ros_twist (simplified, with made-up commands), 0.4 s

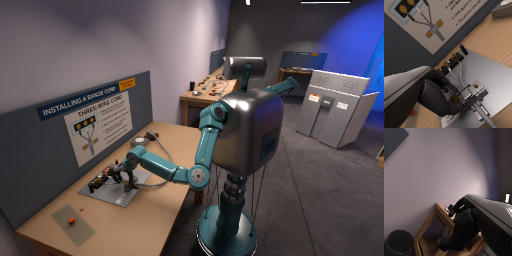R 376 -500 131, 65 2 -76, 76 -16 64, 18, tips 17 23 106, 17 70 108, 6 44 75. L 258 630 62, 0 0 -100, -86 -51 0, 40, tips 23 -18 125, 24 -72 126, 6 -72 125. Base. Camera -474 868 723, 65 -61 -45, -67 -74 4

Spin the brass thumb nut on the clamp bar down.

right_twist: {linear: {x: 0.000, y: 0.000, z: 0.000}, angular: {x: 0.00, y: 0.00, z: 0.00}}
right_gripper: {position: 0.019}
right_thumb: {thumb_x: 0.000, thumb_y: 0.000, thumb_z: 0.000}
right_index: {index_x: 0.000, index_y: 0.000, index_z: 0.000}
right_middle: {middle_x: 0.000, middle_y: 0.000, middle_z: 0.000}
left_twist: {linear: {x: 0.056, y: 0.041, z: 0.003}, angular: {x: 0.00, y: 0.00, z: 0.00}}
left_gripper: {position: 0.037}
left_thumb: {thumb_x: -0.007, thumb_y: -0.004, thumb_z: 0.001}
left_index: {index_x: 0.000, index_y: 0.000, index_z: 0.000}
left_middle: {middle_x: 0.000, middle_y: 0.000, middle_z: 0.000}
cmd_vel: {linear: {x: 0.000, y: 0.000}, angular: {z: 0.000}}
